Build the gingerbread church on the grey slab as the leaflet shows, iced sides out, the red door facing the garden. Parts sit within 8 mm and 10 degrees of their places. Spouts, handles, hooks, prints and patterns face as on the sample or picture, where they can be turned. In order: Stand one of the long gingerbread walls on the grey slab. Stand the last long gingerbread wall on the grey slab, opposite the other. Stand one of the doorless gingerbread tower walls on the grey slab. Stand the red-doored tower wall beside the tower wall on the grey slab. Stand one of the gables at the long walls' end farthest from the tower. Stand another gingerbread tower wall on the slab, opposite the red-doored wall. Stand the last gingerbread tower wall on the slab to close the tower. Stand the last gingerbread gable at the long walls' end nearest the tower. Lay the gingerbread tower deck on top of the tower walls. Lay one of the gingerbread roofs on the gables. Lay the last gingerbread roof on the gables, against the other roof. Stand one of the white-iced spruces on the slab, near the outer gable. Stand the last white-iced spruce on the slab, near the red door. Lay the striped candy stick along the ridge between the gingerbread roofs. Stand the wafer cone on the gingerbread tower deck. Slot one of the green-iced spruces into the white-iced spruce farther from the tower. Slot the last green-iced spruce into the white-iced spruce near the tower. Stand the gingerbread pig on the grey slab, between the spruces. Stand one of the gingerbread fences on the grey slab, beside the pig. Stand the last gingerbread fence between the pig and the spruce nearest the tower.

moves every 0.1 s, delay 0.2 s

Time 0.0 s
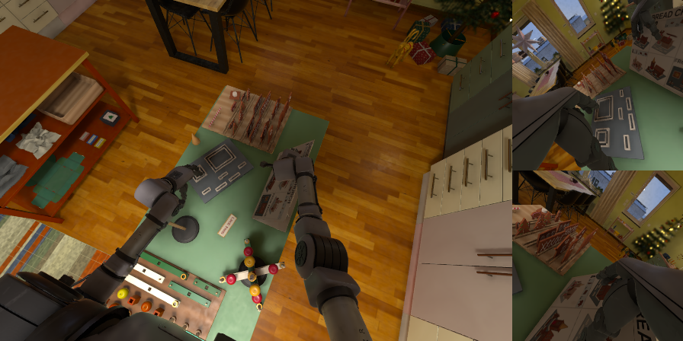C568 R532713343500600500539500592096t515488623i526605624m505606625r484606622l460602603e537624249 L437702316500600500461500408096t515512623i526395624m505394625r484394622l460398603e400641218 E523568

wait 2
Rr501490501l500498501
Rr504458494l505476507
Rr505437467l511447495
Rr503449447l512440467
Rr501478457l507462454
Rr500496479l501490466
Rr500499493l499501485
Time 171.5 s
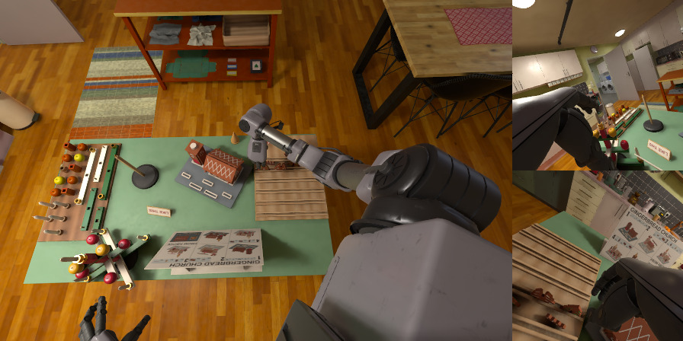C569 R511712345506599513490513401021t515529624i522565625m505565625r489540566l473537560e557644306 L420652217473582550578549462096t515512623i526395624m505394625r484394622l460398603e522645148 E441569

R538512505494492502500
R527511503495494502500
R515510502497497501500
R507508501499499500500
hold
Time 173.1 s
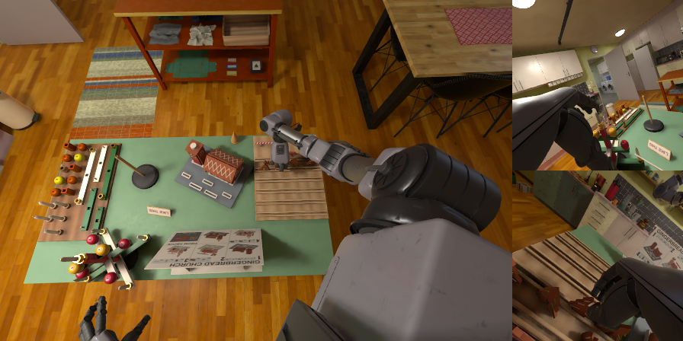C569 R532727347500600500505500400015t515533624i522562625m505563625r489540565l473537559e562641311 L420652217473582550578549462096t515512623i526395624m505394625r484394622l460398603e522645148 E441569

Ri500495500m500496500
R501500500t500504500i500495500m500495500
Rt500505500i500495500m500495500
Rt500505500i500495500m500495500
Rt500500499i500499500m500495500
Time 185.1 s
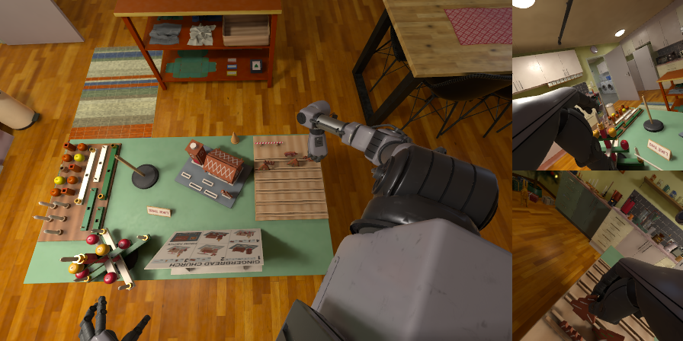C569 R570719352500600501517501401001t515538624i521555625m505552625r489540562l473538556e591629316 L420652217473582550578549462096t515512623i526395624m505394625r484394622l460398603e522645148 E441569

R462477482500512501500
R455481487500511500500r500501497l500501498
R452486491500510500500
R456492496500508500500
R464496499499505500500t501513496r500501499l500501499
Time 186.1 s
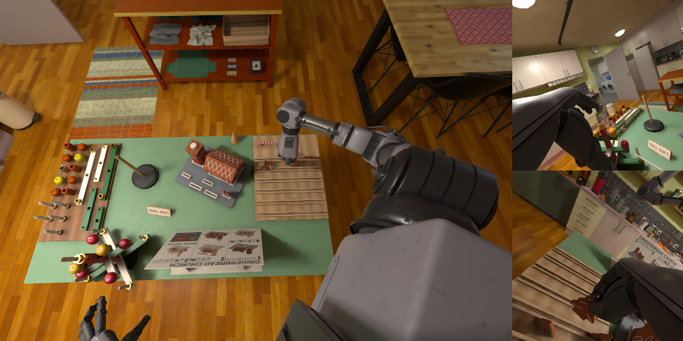C569 R537706344501600502490502400001t515538624i521555625m505552626r488542556l472539552e589630315 L420652217473582550578549462096t515512623i526395624m505394625r484394622l460398603e522645148 E441569

hold
B502497503
B510489511
B521479523
R499498504 B531469534
B538462542
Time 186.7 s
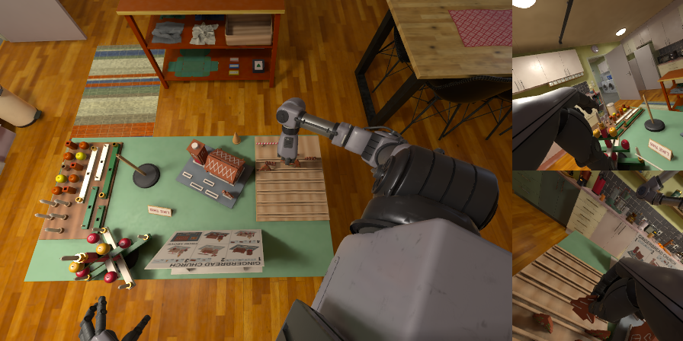C569 R536706345501600502491502400001t515538624i521555625m505552626r488543556l472540551e589631315 L420652217472583549579549462096t515512623i526395624m505394625r484394622l460398603e522645148 E441569

B543458547
B543458548
B540461544
B534467537
B525475528
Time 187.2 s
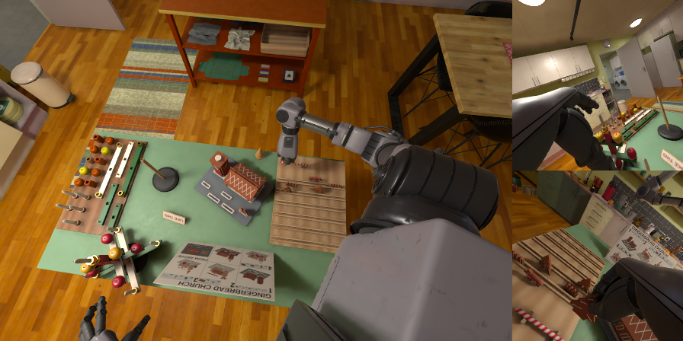C569 R532711345501600502492502400001t515538625i521555625m505552626r488543556l472540551e587637313 L418658215472582549579549464096t515512623i526395624m505394625r484394622l460398603e521651145 E441569

B513486516
hold
hold
hold
hold
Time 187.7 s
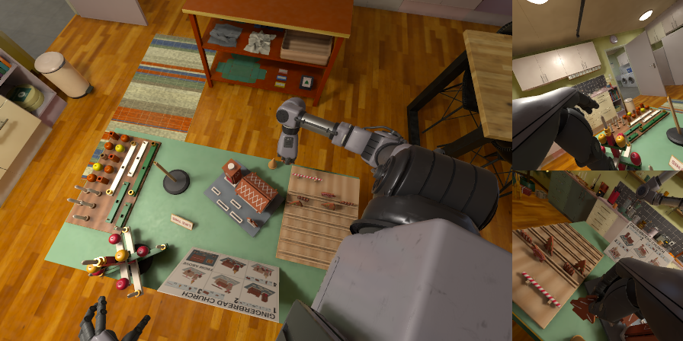C568 R535705345501600502490502401001t515538625i521555625m505552626r488543556l472540551e587631316 L418652218473582550578549462096t515512623i526395624m505394625r484394622l460398603e520645149 E441569

hold
hold
R499495501
R498488502501501500500
R496477501501503500500
R494467498500504500500
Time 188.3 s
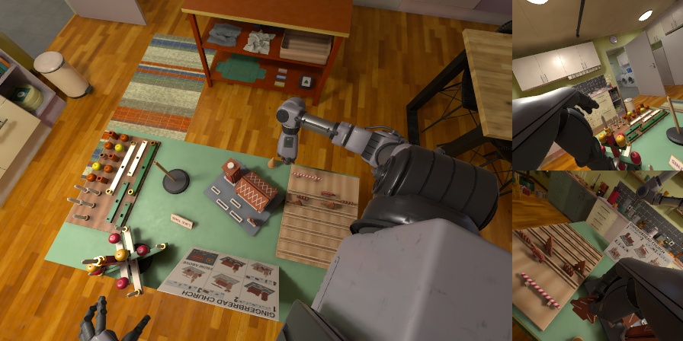C569 R533708345501600502491502400001t515538625i521555625m505552626r488543556l472540551e586634317 L417655217472582549579549463096t515512623i526395624m505394625r484394622l460398603e520648149 E441569

R491460492499505499500
R487459486498506499500
R482468483498506499500
R478479484499507500500
R468491486499509501500
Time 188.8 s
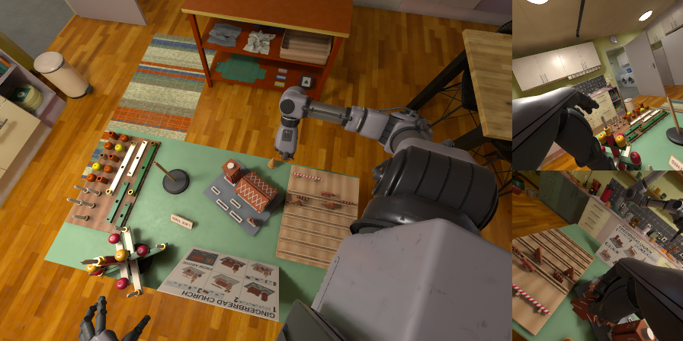C569 R529691342503600502484503401001t515538625i521555625m505552626r488543556l472540551e594621325 L417655217472582549579549463096t515512623i526395624m505394625r484394622l460398603e520648149 E441569

R460499488499510502500
R450503488499510502500
R447504488499509502500
R444506488499508502500
R444507487499508501500
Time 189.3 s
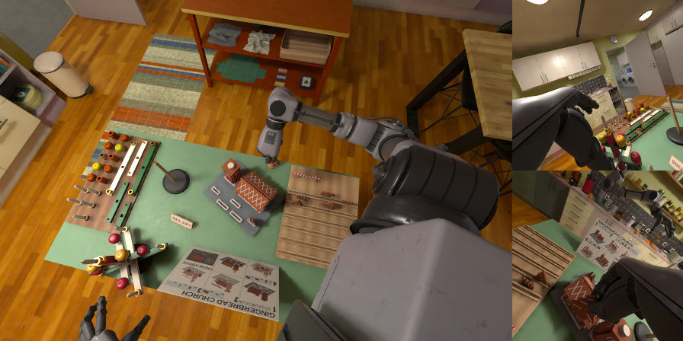C569 R511686335501600500468501405001t515538625i521555625m505552626r488543556l472540551e584632320 L417655217472582549579549463096t515512623i526395624m505394625r484394622l460398603e520648149 E441569

R443508487499509501500
R445507488499509501500
R446506488499509501500
R447507488498509501500
R451515490498508501500
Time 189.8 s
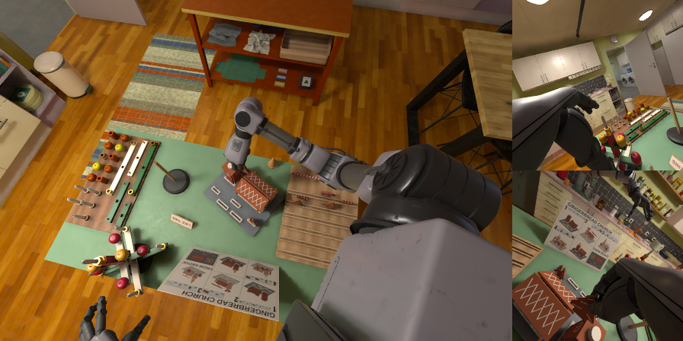C569 R482690329499600497454497411001t515538625i521555625m505552626r488543556l472540551e554648305 L417655217472582549579549463096t515512623i526395624m505394625r484394622l460398603e520648150 E441569

R458524494498507501500
R465536495498506502500
R471545496499506502500
R479552495501505501500m500492496
R485551494502503501500
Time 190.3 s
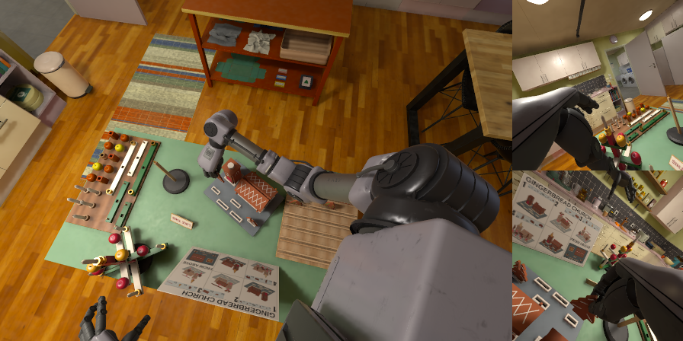C569 R457700324497600493442493419001t515538625i521555625m505552626r488543556l472540551e531648297 L417655217472582549579549463096t515512623i526395624m505394625r484394622l460398603e520648149 E441569

R493546494502502501500
R497536496
R500525498502500500500
R500514499
R501506499
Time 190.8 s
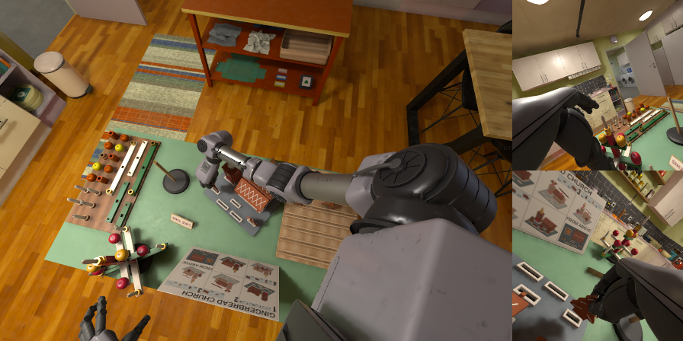C569 R450724321496600494438493422001t515538625i521555625m505552626r488543556l472540551e519644297 L417655217472582549579549463096t515512623i526395624m505394625r484394622l460398603e520648149 E441569

hold
hold
hold
R500500501
hold
hold
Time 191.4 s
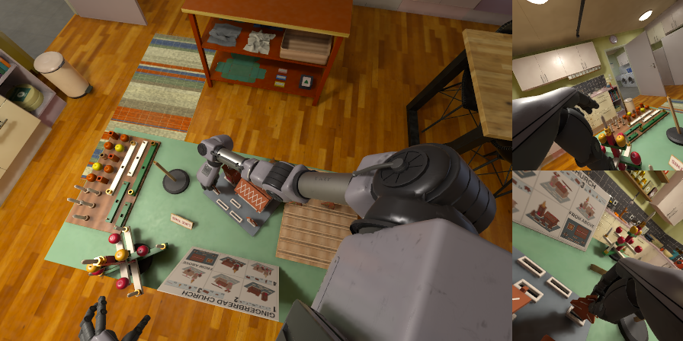C569 R450728320496600495438494421001t515538625i521555625m505552626r488543556l472540551e517643297 L417655217472582549579549463096t515512623i526395624m505394625r484394622l460398603e520648149 E441569

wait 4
R500500499
hold
hold
hold
R499500500500499500500
R499501499500497500500
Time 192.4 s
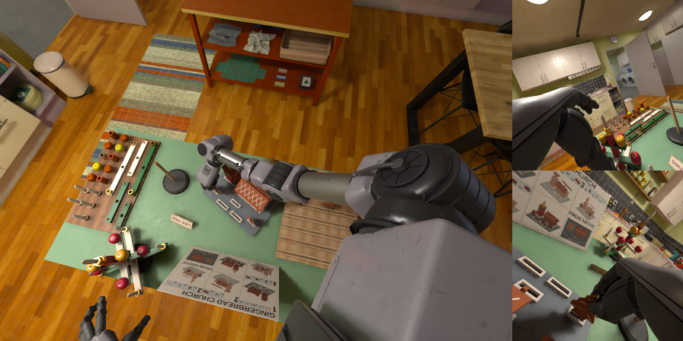C569 R450728320496600495438494421001t515538625i521555625m505552626r488543556l472540551e517643297 L417655217472582549579549463096t515512623i526395624m505394625r484394622l460398603e520648149 E441569

R499501499501495500500
R500500499501495500500
R500500500501496500500
R500501500501496500500
R500503500
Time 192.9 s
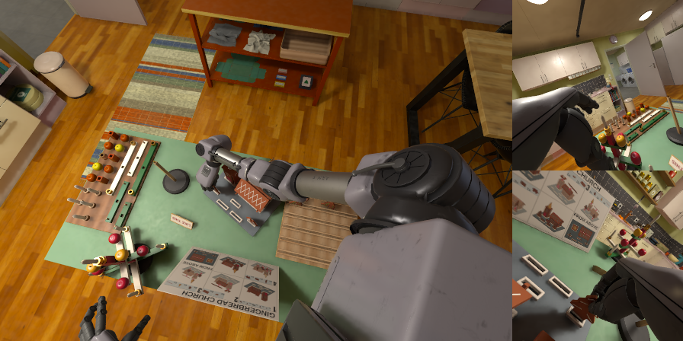C569 R450728320496600496444495418001t515538625i521555625m505552626r488543556l472540551e515642297 L417655217472582549579549463096t515512623i526395624m505394625r484394622l460398603e520648149 E441569

R500504500
R500505500
R499505501
R500506500
R500506500
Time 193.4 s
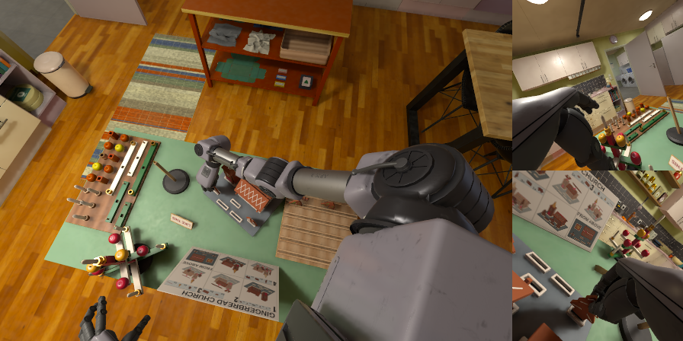C569 R450730320496600497446495416001t515538625i521555625m505552626r488543556l472540551e512640299 L417655217472582549579549463096t515512623i526395624m505394625r484394622l460398603e520648149 E441569

R500505500
R500504500
hold
hold
hold
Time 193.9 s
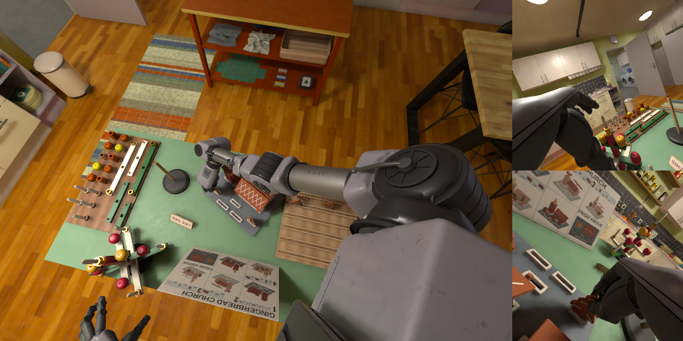C569 R450732320497600497446495416001t515538625i521555625m505552626r488543556l472540551e508636301 L417655217472582549579549463096t515512623i526395624m505394625r484394622l460398603e520648149 E441569

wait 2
Rt501507498i500497499m500496498
Rt499500500i500499500m500499500
Rt500499500i500501500m500501500
hold
Rt500500499i500502500m500501500
Rt500499500m500501500
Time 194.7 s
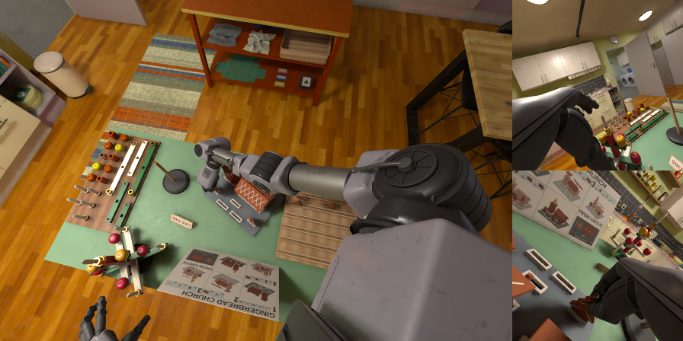C569 R450732320497600497446495416004t515536625i521556625m505553626r488543556l472540551e508636301 L417655217472582549579549463096t515512623i526395624m505394625r484394622l460398603e520648149 E441569

Rt500495500i500505500m500506500
Rt500495500m500507499r500498504l500499504
Rt500497500r500497506l501497505
Rt500500499i500501500r500497507l501498506
Rt500501500r500499506l500499504
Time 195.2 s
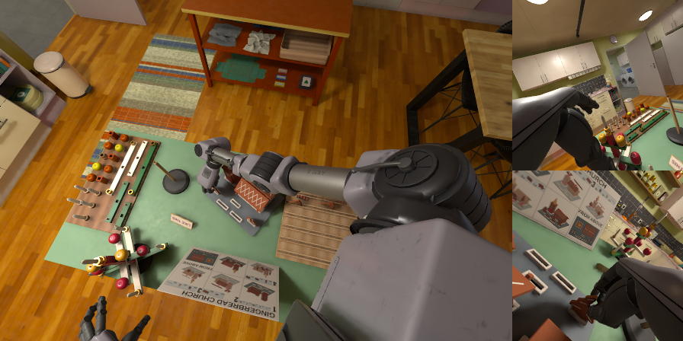C569 R450732320497600497446495416014t515532625i522561625m505560625r488542558l472539553e508636301 L417655217472582549579549463096t515512623i526395624m505394625r484394622l460398603e520648149 E441569

Rl500500503
Rl500500502
Rr500500501
R500499500
R500495500
